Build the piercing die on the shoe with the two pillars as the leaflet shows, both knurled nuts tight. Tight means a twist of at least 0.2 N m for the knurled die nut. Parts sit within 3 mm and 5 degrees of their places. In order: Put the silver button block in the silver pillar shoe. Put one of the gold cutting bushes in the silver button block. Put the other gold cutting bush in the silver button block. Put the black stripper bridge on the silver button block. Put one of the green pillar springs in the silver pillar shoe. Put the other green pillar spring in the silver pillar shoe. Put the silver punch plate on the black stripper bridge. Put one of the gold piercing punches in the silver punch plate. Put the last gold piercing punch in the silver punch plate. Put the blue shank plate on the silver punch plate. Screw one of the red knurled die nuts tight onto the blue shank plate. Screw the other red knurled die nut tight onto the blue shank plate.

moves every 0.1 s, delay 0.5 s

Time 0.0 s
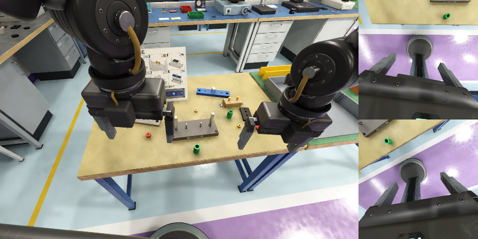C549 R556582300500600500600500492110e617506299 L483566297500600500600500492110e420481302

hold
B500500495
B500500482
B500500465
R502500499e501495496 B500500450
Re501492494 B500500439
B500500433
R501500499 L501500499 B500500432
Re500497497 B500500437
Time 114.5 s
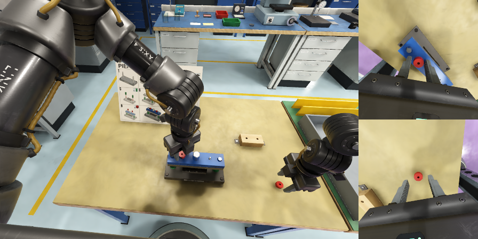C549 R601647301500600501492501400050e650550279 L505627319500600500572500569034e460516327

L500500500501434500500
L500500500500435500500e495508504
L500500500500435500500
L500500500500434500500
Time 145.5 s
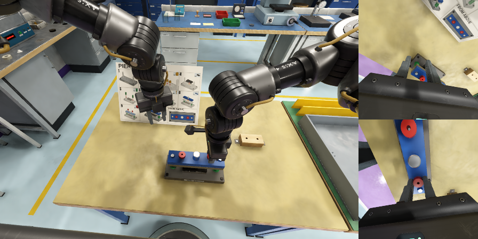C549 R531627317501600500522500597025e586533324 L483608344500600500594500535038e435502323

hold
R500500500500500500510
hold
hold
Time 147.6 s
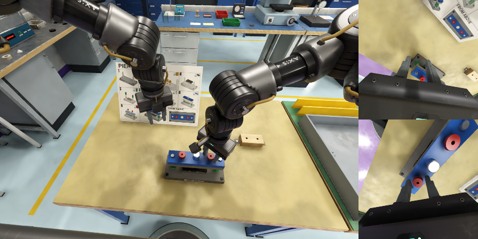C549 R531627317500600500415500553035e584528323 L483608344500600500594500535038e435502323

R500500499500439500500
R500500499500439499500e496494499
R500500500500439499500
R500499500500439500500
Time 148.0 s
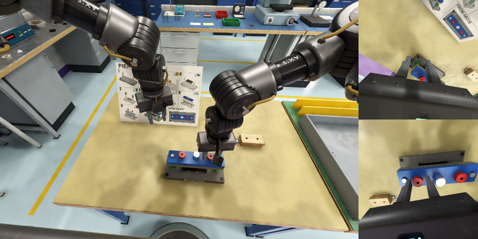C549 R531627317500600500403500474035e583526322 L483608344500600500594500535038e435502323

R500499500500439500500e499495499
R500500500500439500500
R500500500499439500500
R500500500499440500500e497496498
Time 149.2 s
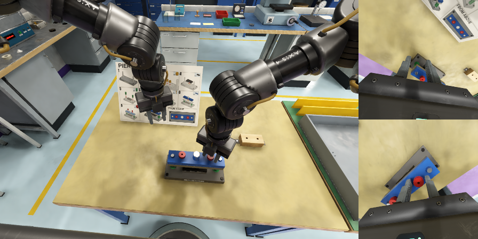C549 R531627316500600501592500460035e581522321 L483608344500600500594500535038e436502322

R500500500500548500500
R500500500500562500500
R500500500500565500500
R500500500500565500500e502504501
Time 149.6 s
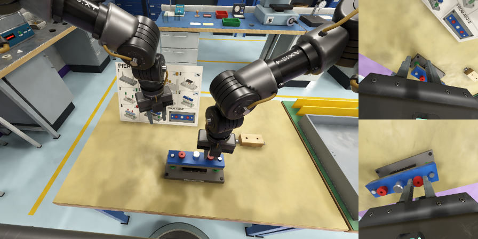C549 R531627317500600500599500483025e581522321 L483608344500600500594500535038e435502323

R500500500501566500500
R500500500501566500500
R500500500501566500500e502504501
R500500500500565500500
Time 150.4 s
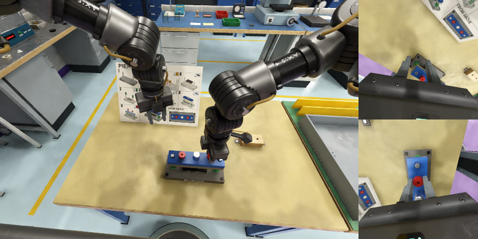C549 R531627316501600500488500401025e582525322 L483608344500600500594500535038e436502323

R500500500501566500500
R500500500500565500500
R500500500500565500500e500504501
R499500500500566500500
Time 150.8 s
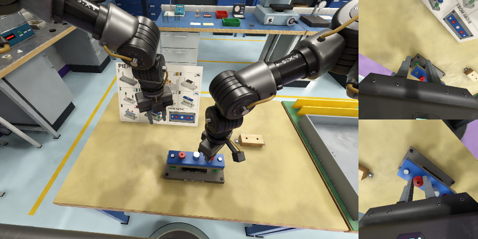C549 R531627317500600500415500447025e583526322 L483608344500600500594500535038e435502323

R499500500501567500500
R499500500501566500500e501504501
R499500500500566500500
R499500500500565500500e502503501
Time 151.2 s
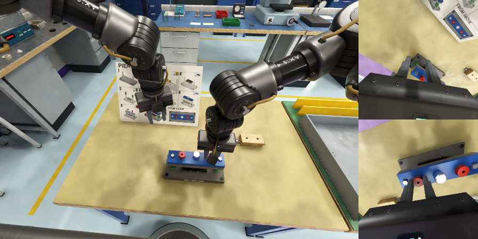C549 R531627317500600500405500532025e584528323 L483608344500600500594500535038e435502322

R499500500501566500500
R499500500501566500500e501504501
R499500500501562501500
R499500500501541501500
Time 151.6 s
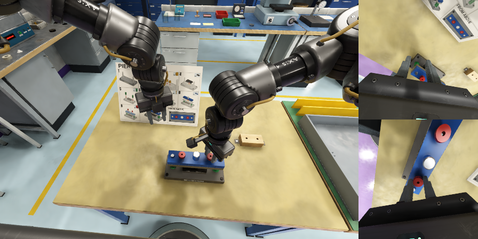C549 R531627316501600500466500594025e584530323 L483608344500600500594500535038e435502322

R499500500501518500500
hold
R499500500500500500500
hold
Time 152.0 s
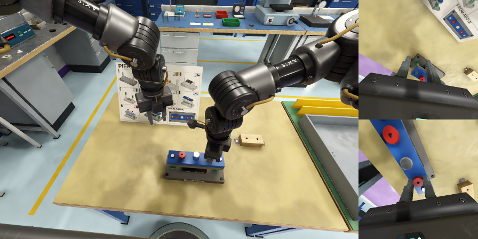C549 R531627316501600500552500586025e585531323 L483608344500600500594500535038e435502323

hold
R499500500500500500510
hold
hold
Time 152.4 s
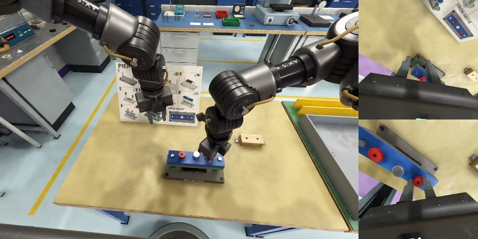C549 R531627316500600500572499570025e585532323 L483608344500600500594500535038e435502323

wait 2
R501500500
R501500500500486500500e499496499
R500500500500463500500
R500500500500444500500
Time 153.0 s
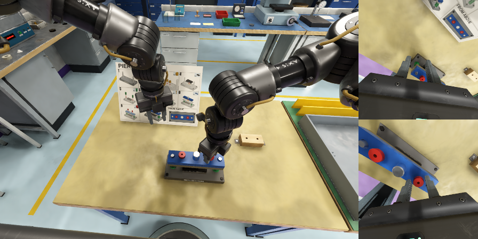C549 R531627316500600500572499569035e585532323 L483608344500600500594500535038e436502322

R500500500500435500500e498495499
R500500500500434500500
R500500500500434500500
R500500500500434500500
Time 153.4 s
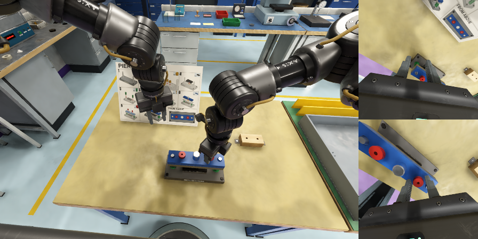C549 R531627317500600500556499583035e585531323 L483608344500600500594500535038e435502322

R500500500500434499500e498494500
R500500500500434499500
R500500500500435500500
R500500499500434500500e499495499
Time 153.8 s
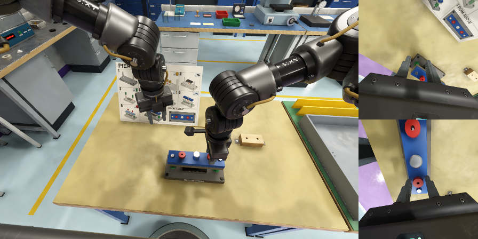C549 R531627317500600500472500596035e584530323 L483608344500600500594500535038e435502322

R500499500500435500500
R500499500500434500500
R500500500500434500500e497495498
R500500500500435500500
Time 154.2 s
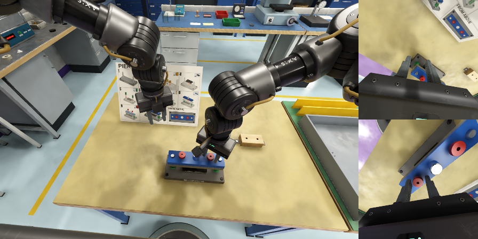C549 R531628317501600500408500538035e584528323 L483608344500600500594500535038e436502323

R500500500500434500500
R500500499499434500500
R500500499500434499500e498495500
R500500500500434500500
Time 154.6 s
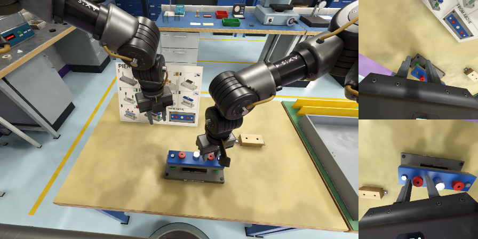C549 R531627317500600501412500453035e583526322 L483608344500600500594500535038e435502323

R500499500500435500500e496493498
R500500500500435500500
R500500500500434500500
R500500500500434499500
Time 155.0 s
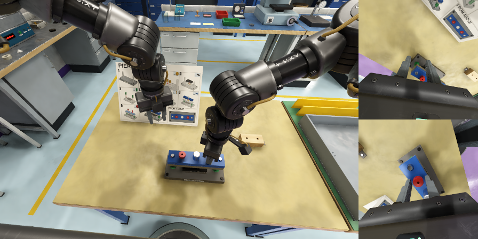C549 R531627316500600500482500402035e582525322 L483608344500600500594500535038e435502322

R500499500500434499500e496494499
R500500500500447500465
R500500500499471500500
hold
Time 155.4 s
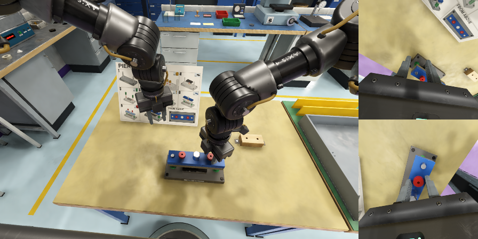C549 R531627316500600501565501424035e581523322 L483608344500600500594500535038e436502323

R500500500500499500500
hold
hold
R499500500500513500500
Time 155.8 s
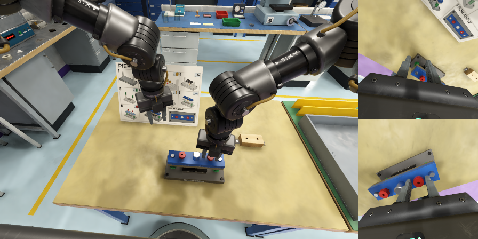C549 R531627317500600501599500483033e581522321 L483608344500600500594500535038e436502323

R500500500500537500500
R500500500500557500500e501502500
R499500500500565500500
R499500500501565500500
R499500500501565500500
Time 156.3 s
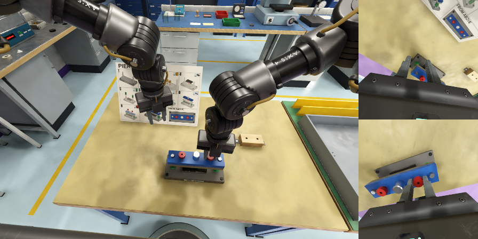C549 R531627317500600500599500483025e580522321 L483608344500600500594500535038e435502323

R499500500501566500500e501502501
R499500500501566501500
R499500500501566500500
R499500500501565500500
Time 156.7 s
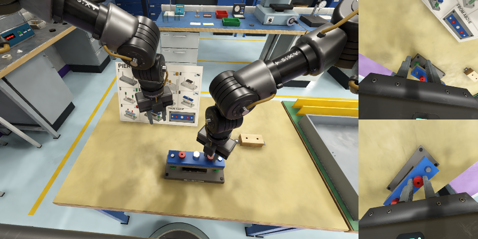C549 R531627317501600500561500421025e581523322 L483608344500600500594500535038e435502322

R499500500501565500500e501502501
R499500500501566500500
R499500500501566500500
R499500500501566500500
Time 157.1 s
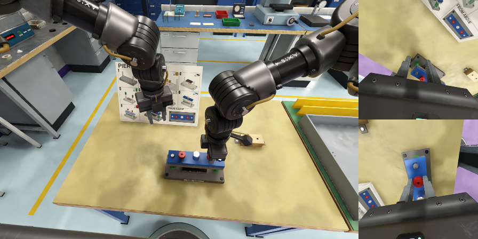C549 R531627316500600500477500403025e582525322 L483608344500600500594500535038e435502322

R499500500501565500500e501503501
R500500500501565500500
R500500500501566500500
R500500500500566500500e503504501
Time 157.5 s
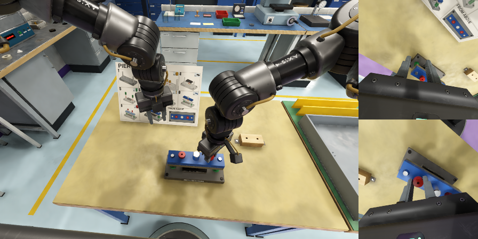C549 R531627316500600500410500457025e583527323 L483608344500600500594500535038e435502323

R500500500500566501500
R500500500501566501500
R500500500501566500500e502503501
R500500500500566500500
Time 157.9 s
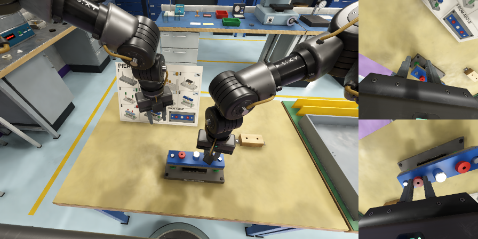C549 R531627316501600500409500542025e583528323 L483608344500600500594500535038e435502322

R500500500500566500500
R500500500500566500500e500502500
R500500500501553500500
R500500500501529500500
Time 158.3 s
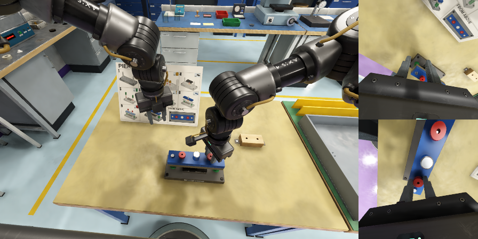C549 R531628316500600500476500597025e584530323 L483608344500600500594500535038e435502323

hold
R500500500500501500500
hold
R500500500500500500510
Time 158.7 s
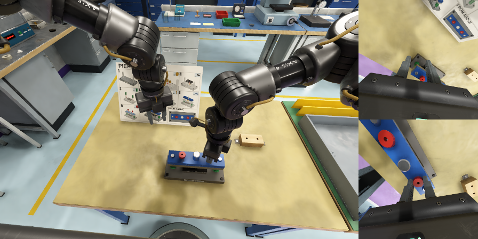C549 R531628316500600500559500581025e585531323 L483608344500600500594500535038e435502322

hold
hold
hold
hold
hold
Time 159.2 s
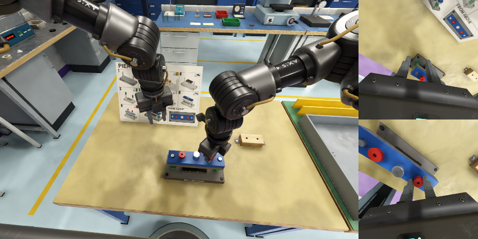C549 R531628317500600500571500570025e585531323 L483608344500600500594500535038e435502323

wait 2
R500500500500496500500
R500500500500476500500
R500500500500453500500
R500500500500439500500
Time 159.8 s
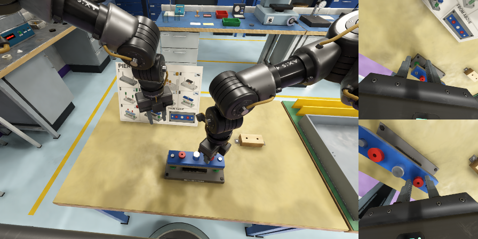C549 R531628317500600500571500570035e585531323 L483608344500600500594500535038e435502322

R500500499500435500500e497494499
R500500499500434500500
R499499500500434500500
R500499500500434499500
R500499500500435499500e496493499
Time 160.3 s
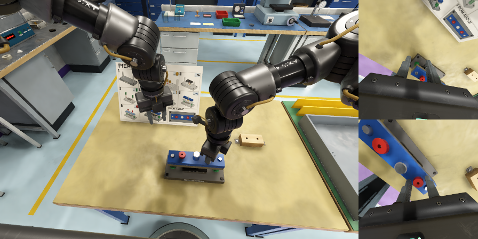C549 R531628317500600500537500593035e585531323 L483608344500600500594500535038e435502322

R500500500500435500500
R500500500500435500500
R500500500500435500500e498495499
R500500500500434500500
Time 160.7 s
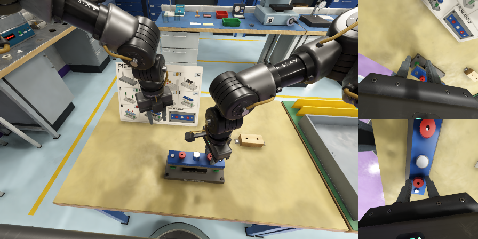C549 R531628317500600500451500587035e584530323 L483608344500600500594500535038e436502323

R500500500500434500500
R500500500500434500500
R500500500500435500500e498495499
R500500500500435500500
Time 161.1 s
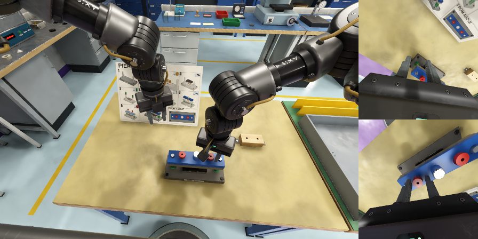C549 R531627317500600501401500517035e583527323 L483608344500600500594500535038e436502322

R500500499500434499500
R500500499500434499500e497495499
R500499500499434500500
R500499500499435500500
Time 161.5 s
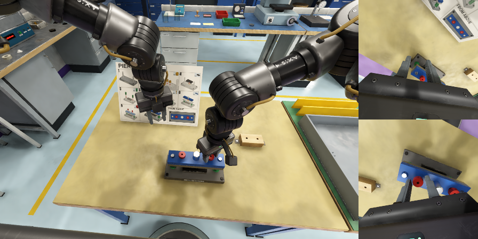C549 R531628317500600501425501434035e583526322 L483608344500600500594500535038e436502322

R500500500500435500500e498494499
R500500500500435500500
R500500500500434500500
R500500500500439500465
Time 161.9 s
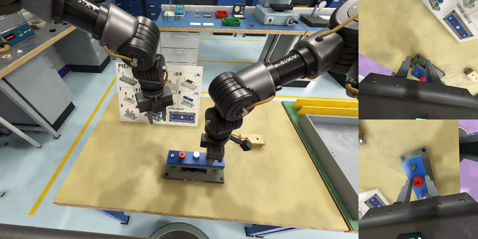C549 R531628316501600501504501400035e581524322 L483608344500600500594500535038e436502322

R500500500500459500500
hold
R500500500500496500500
R500500500500504500500
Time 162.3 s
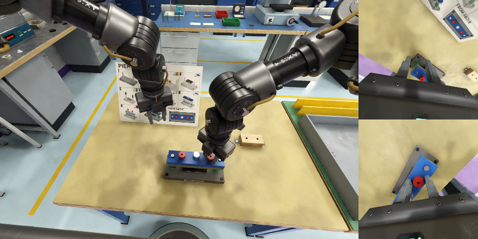C549 R531628317500600501580500440035e581523322 L483608344500600500594500535038e435502323

R500500500500525500500e498498499
R500500500500548500500
R500500500500562500500
R500500500500566500500
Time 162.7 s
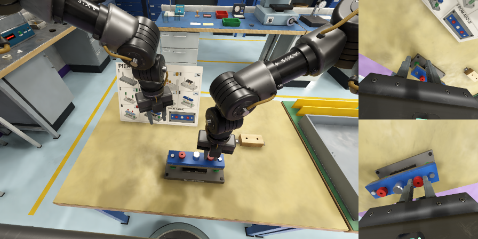C549 R531628317500600501599500483025e581523322 L483608344500600500594500535038e435502323

R500500500500565500500e501504501
R500500500500566500500
R499500500500565500500
R500500500500566500500e502504501
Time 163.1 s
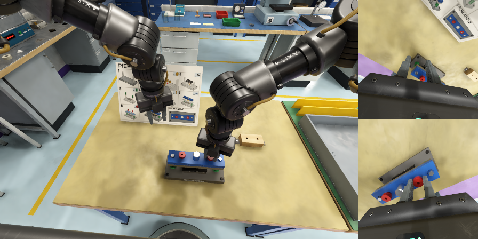C549 R531628317500600501583500445025e581523322 L483608344500600500594500535038e435502323

R500500500501566500500
R500500500501566500500
R500500500501565500500e502504501
R500500500501565500500
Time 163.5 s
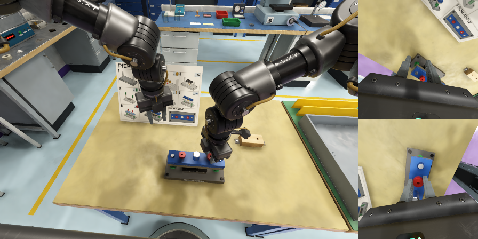C549 R531628317500600500510500400025e582525322 L483608344500600500594500535038e435502323

R500500500501566500500
R500500500500566500500e500503500
R500500500500566500500
R500500500500565500500
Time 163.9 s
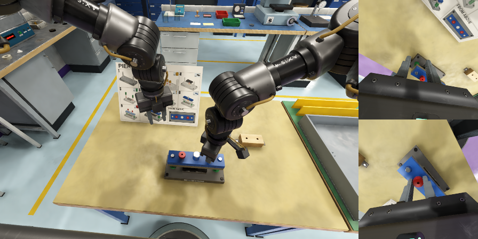C549 R531628316500600500428501430025e583527322 L483608344500600500594500535038e436502323

R500500500501566500500
R500500500501566500500e501503501
R500500500501566500500
R499500500500566501500
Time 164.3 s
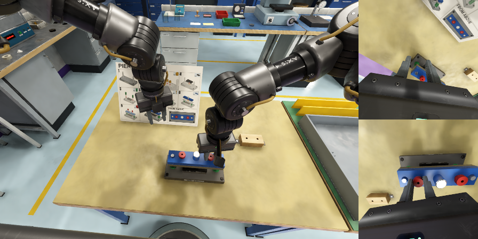C549 R531628316500600500401500512025e583528323 L483608344500600500594500535038e435502322

R500500500501566501500e501504500
R500500500501566501500
R500500500500566500500
R500500500500562500500
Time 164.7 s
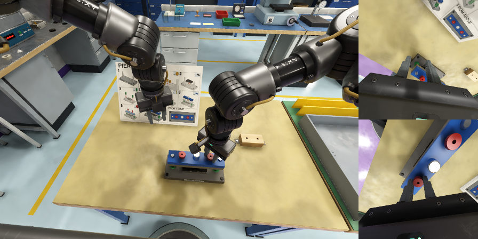C549 R531628316501600500446500584025e584529323 L483608344500600500594500535038e435502322

R500500500500541500500e499501500
hold
R500500500500504500500
hold
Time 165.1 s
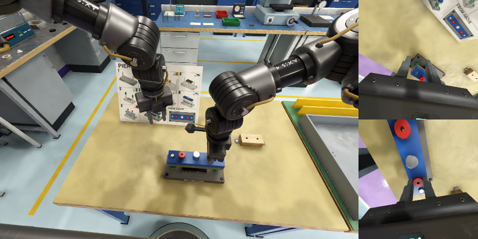C549 R531628317500600501532499595025e585531323 L483608344500600500594500535038e435502322

hold
hold
R500500500500499500510
hold
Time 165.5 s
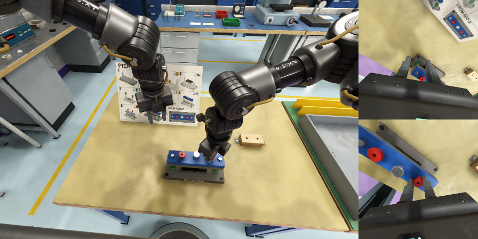C549 R531628317500600500571500570025e585532323 L483608344500600500594500535038e435502323

hold
hold
R500500500500487500500
R500500500500463500500
R500500500500444500500
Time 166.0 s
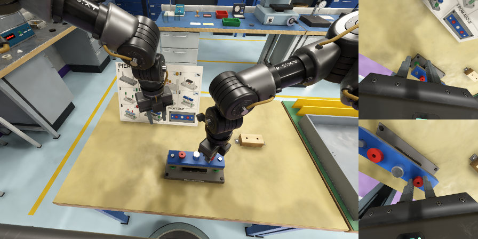C549 R531628317500600500572500570025e585532323 L483608344500600500594500535038e435502323

R500500500500437500500e497495499
R500500500500434500500
R499499499500434500500
R500499499500434500500
